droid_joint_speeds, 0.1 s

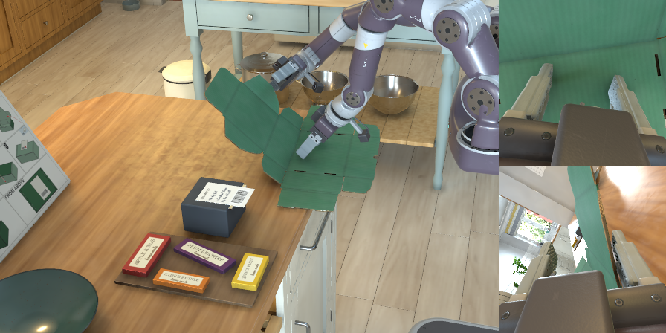R joints 13 82 2 52 -88 -89 93, 640 -97 132, 27 96 1, 63 -17 -76, 69. L joints -25 34 33 100 18 -24 -7, 501 14 22, 57 -13 -81, -22 -97 0, 71. Torso joints 785. Base. Camera 65 1664 983, 30 -81 -51, -95 -32 -5

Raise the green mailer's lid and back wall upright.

[0.03, 0.14, -0.19, -0.45, -0.51, -0.38, -0.34, 0.37, 0.00, 0.00, 0.00, 0.00, 0.00, 0.00, 0.00, 0.25, 0.000, 0.000, 0.000, 0.00]
